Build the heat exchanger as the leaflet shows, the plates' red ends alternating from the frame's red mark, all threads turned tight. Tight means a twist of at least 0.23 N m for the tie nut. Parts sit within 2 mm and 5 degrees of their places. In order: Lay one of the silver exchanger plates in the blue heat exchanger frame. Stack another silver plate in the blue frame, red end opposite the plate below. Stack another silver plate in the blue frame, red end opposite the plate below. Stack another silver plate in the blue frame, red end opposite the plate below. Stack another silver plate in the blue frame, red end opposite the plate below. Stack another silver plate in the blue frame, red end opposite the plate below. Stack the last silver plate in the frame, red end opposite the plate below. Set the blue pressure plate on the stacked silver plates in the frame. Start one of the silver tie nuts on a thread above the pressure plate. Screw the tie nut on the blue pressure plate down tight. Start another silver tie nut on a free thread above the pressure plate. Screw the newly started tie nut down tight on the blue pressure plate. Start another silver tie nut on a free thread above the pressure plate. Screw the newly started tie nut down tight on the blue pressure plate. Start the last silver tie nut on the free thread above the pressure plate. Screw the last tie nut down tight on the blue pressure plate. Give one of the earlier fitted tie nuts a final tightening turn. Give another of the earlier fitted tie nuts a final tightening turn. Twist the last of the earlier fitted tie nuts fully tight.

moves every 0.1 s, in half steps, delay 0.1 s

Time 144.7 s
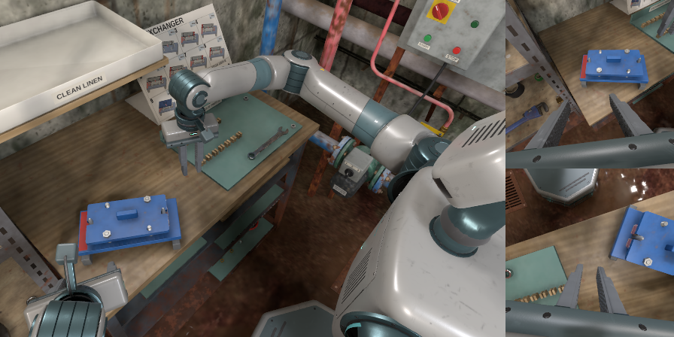C548 R483680410499600500413499451027e555627461 L440662321472577558590500544076e467633200

R627502624500438497500
R627504624500438497500
R627506624499438498500
R626510623500436500500
R626518623500436500500e663498529
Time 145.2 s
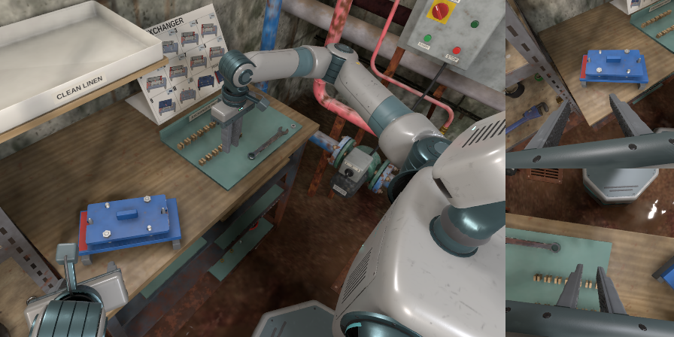C548 R509681436500600499443499418027e588628474 L440662321472577558590500544076e467634200

R623526622502436499500
R622534621502436499500
R621538619502436499500
R621540619502436499500
R621540619502436499500
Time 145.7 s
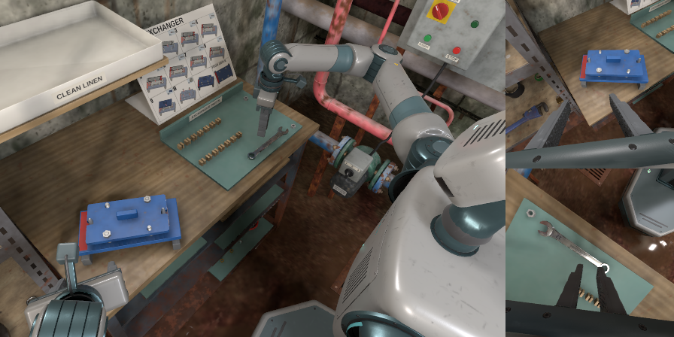C548 R534688462500600499485499401027e621628476 L440662321472577558590500544076e467633200

R619542616502438499500
R610540607500444500500
R596536593501456502500
R576532573503470500500
R553524550503484500500
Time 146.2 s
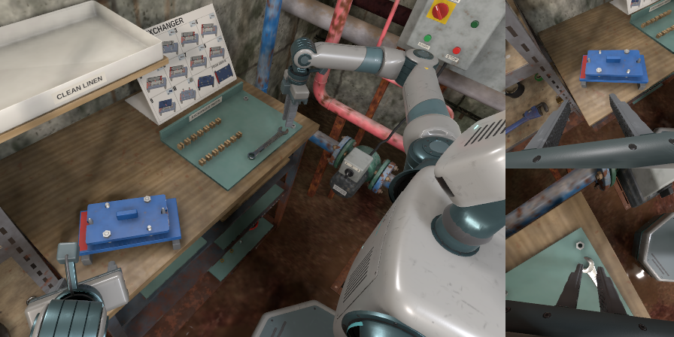C548 R557697485500600499524499403027e642626472 L440662321472577558590500544076e467633200

R532514529502492499500
R515506513
hold
hold
R502498499
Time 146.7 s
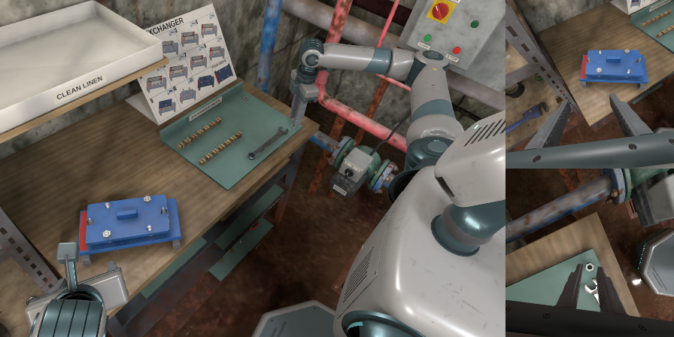C548 R562700490501600499530499404027e645626471 L440662321472577558590500544076e467633201

hold
hold
hold
R500498497
R499498496
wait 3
R500502497
R500508497
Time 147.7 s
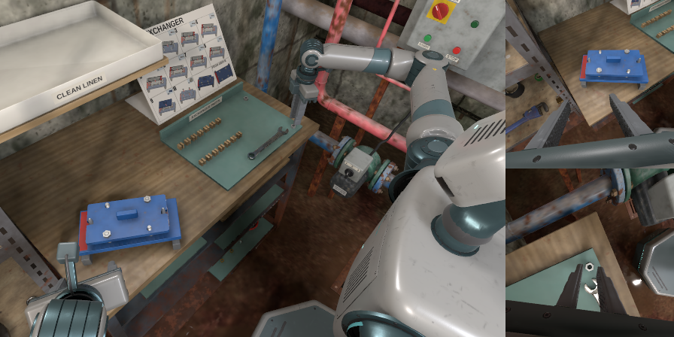C548 R562700490501600500530499404027e644626471 L440662321472577558590500544076e467633201

R502516499501500502500
R502524499
R502528499
R502528499
R502524499
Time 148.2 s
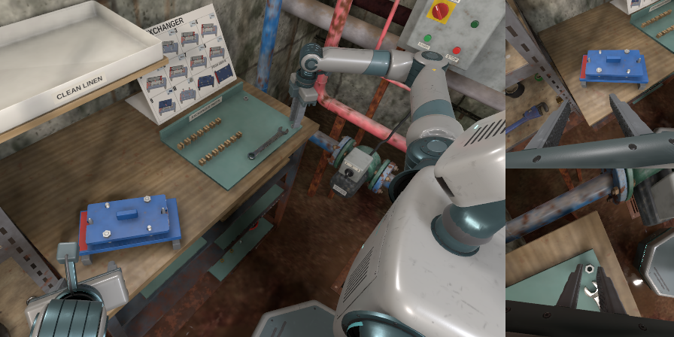C548 R562704489500600500530500404027e644627471 L440662321472577558590500544076e467633201

R502516499
hold
hold
hold
hold
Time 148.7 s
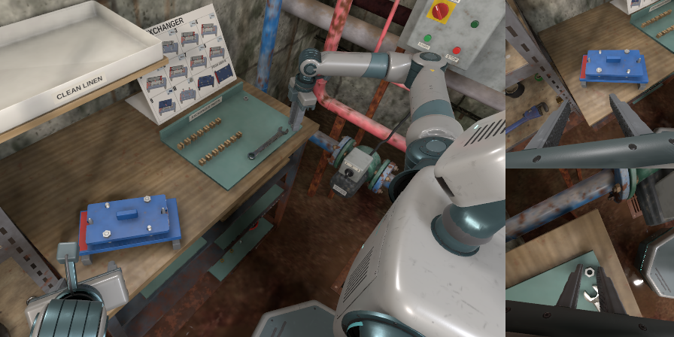C548 R562707490500600500530500404027e644628471 L440662321472577558590500544076e467633201

R500498497500500500484
hold
hold
R502498499
R500492497500500500493
R498482497500498500500
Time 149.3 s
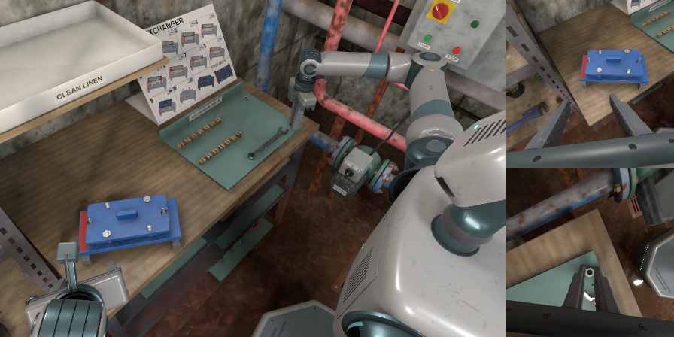C548 R562707489500600500530500404016e644628471 L440662321472577558590500544076e467633201

R485464487500490500500
R464448470500476500500
R436440446500460500500
R408438422500442500500
R386440406500428500500e388510525
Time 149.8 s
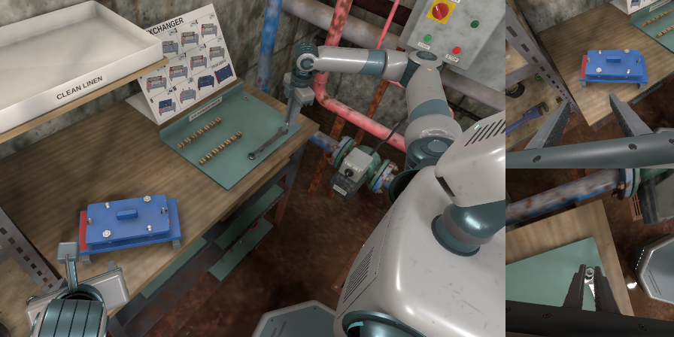C548 R553698482500600500548500412016e637628473 L440662321472577558590500544076e467633201

R376442396500420500500e374508523
R373444393500418500500e358504518
R372444391500418500500e350500511
R370446393500418500500
R369450391500418500500
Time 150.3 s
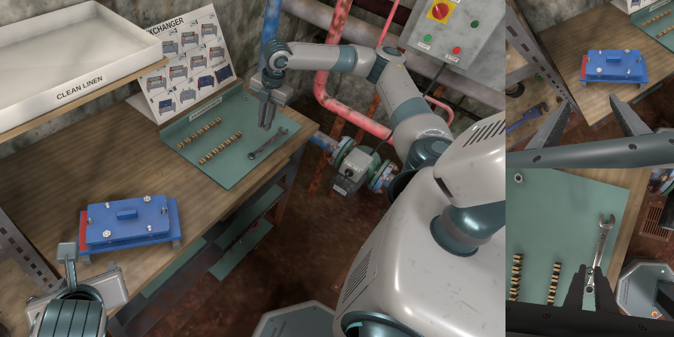C548 R526686461501600500588500453016e609629477 L440662321472577558590500544076e467634201

R368460390498418501500
R367472388498418501500 L502498499
R367480388500418503500
R364486388501418502500
R364488388501418502500e343490439
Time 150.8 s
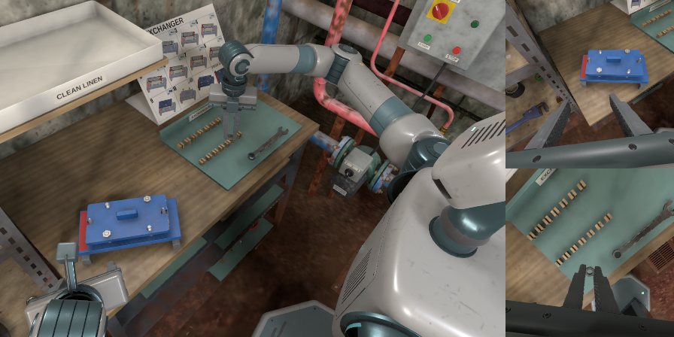C548 R498681438501600500599499511016e574629470 L440662321472577558590500544076e467634201

R364490388501418502500
R367492388500418503500
R367494388500418503500
R365496389500418503500
R364498388500418503500
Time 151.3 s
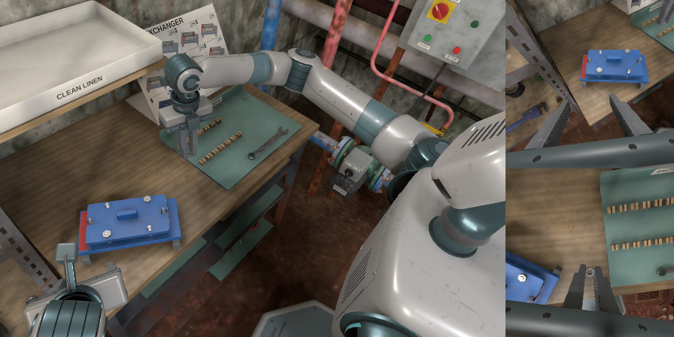C548 R469679414501600500576499565016e543626453 L440662321472577558590500544076e467634201

R364498388500418503500
R365498389500418503500e377480362
R367500392500420503500e388476354
R372502399500426503500
R389512411501438504500
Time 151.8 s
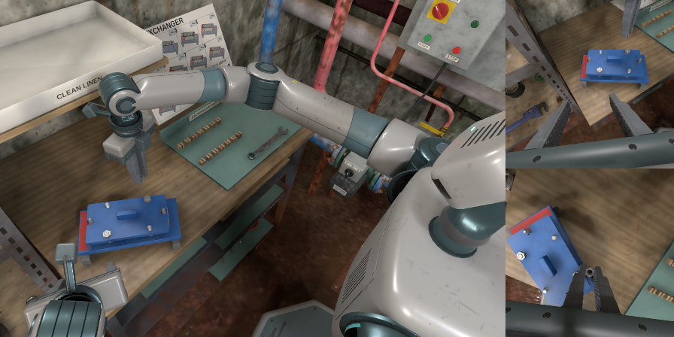C548 R441679391502600500527500596016e518622424 L440662321472577558590500544076e467634201

R410520428501454504500
R437526450501472504500
R460524470
R480518487
R492510496
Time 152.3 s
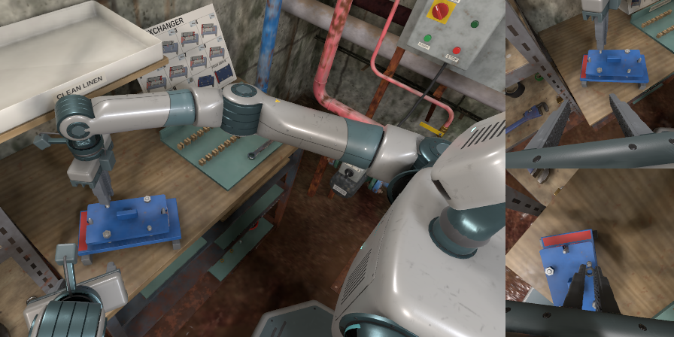C548 R427684380500600500506500600016e509623404 L440662321472577558590500544076e467634201

hold
hold
hold
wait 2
R505498504
hold
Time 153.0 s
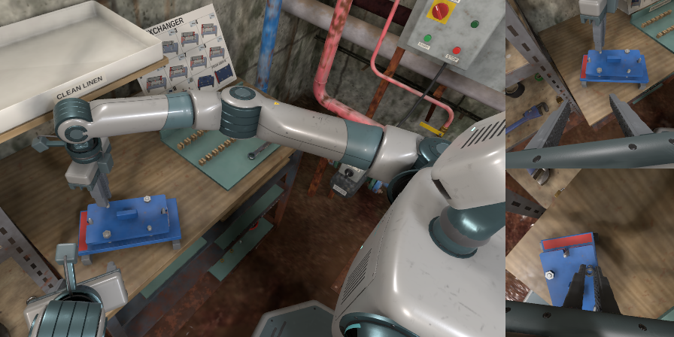C548 R427685380500600500506500600016e509623404 L440662321472577558590500544076e467634201

R507498502
hold
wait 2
R504500502
R504502502
R504508502
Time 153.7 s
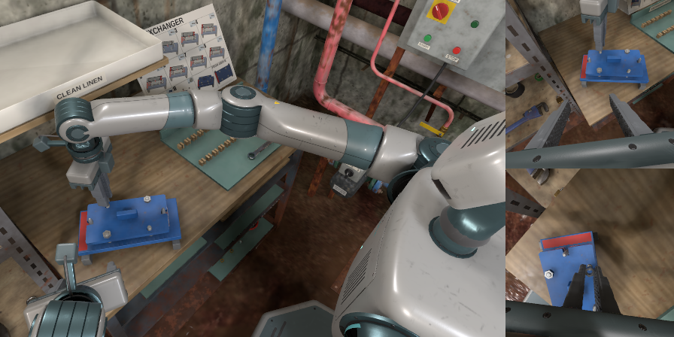C548 R427685380500600500506500600016e509624405 L440662321472577558590500544076e467634201

R506512501
R504514499
R504514499
R503512500
R503510500
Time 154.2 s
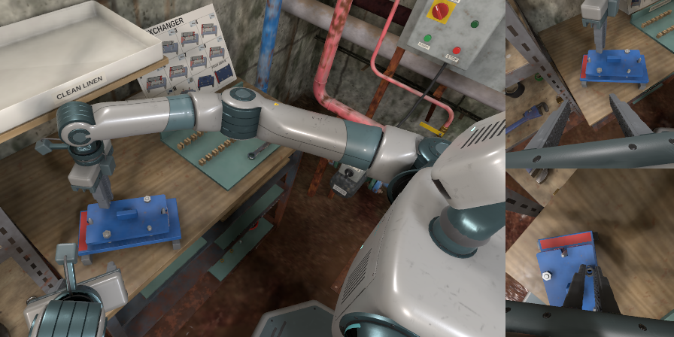C548 R427688380500600500506500600016e509625405 L440662321472577558590500544076e467634201

R504506502500500500500
R504504502
hold
hold
hold
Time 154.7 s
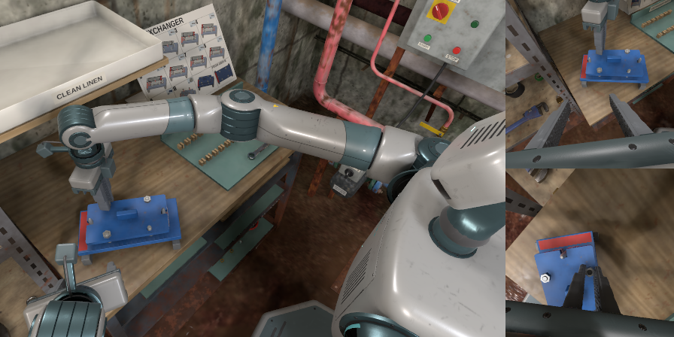C548 R427689380500600500506500600016e509626405 L440662321472577558590500544076e467634201

R506498501500532500500
R506498501500566500500
R506500501500602500500e494500489
R506500501500624500500
R506500501500636500500
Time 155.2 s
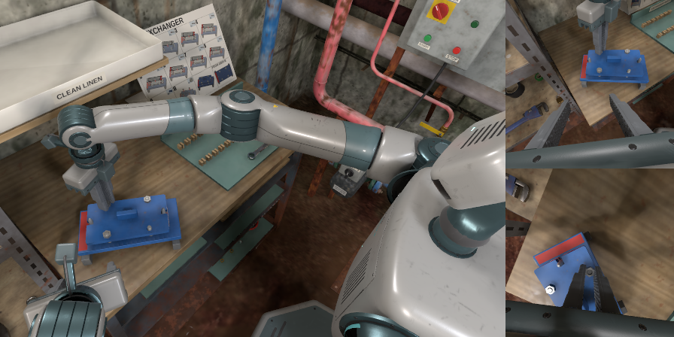C548 R427689380500600500551500586016e509626405 L440662321472577558590500544076e467633201

R506500501502642499500
R506500501502644499500
R506500501500644500500e493502488
R506500501500644500500
R506500501500644500500
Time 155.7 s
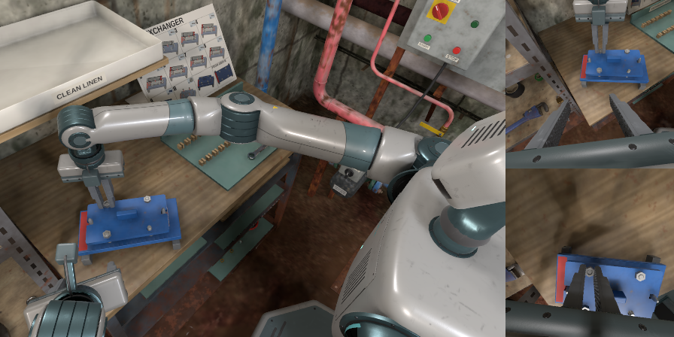C548 R427690380500600500600500500016e509627404 L440662321472577558590500544076e467633201

R506500501499644498500
R506500501499644498500
R506500501499644498500e492504486
R506500501500644500500
R506500501500642500500
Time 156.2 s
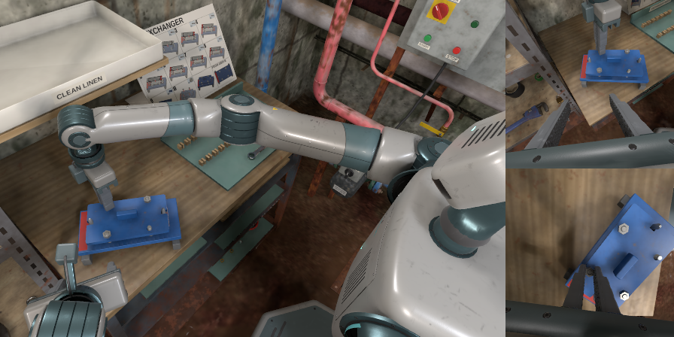C548 R427690380500600500551500414016e509629404 L440662321472577558590500544076e467634201

R504500502499642498500
R504500502499644498500
R504500502500644500500e494502489
R504500502500644500500
R504500502500644500500
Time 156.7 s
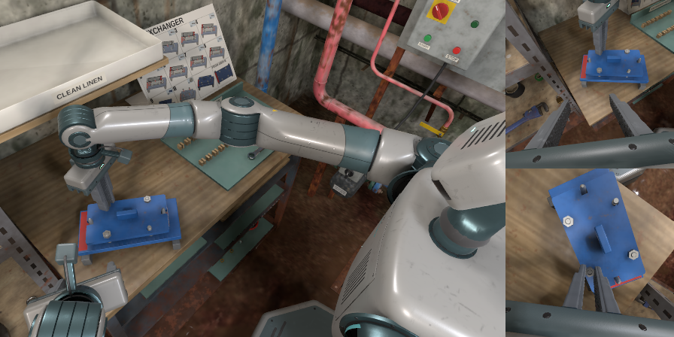C548 R427690380500600500453500412016e509630404 L440662321472577558590500544076e467633201

R504500502500644500500
R504500502500644500500
R504500502500644500500
R504500502500644500500e498508491
R504500502500644500500
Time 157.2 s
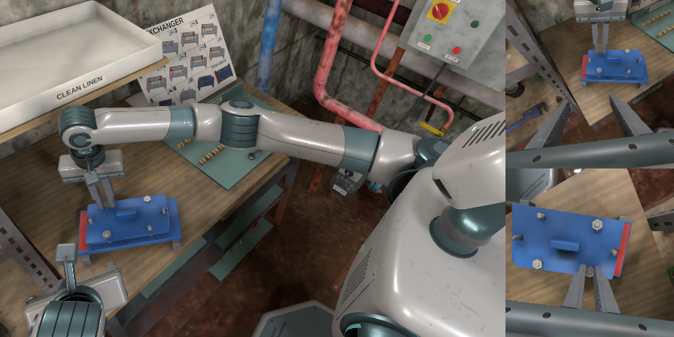C548 R427690380500600500400500496016e509632403 L440662321472577558590500544076e467633201

R504500502500640500500
R504498502500628500500
R504498502500610500500e497504490
R504498502500574500500
R504498502500540500512
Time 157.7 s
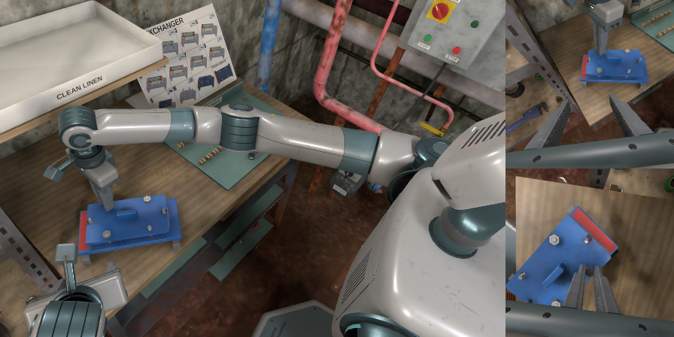C548 R427690380500600500431500573016e509634403 L440662321472577558590500544076e467634201

hold
R504498502500498500500
R504498499500468500500
R504498499500434500500
R504498499500398500500
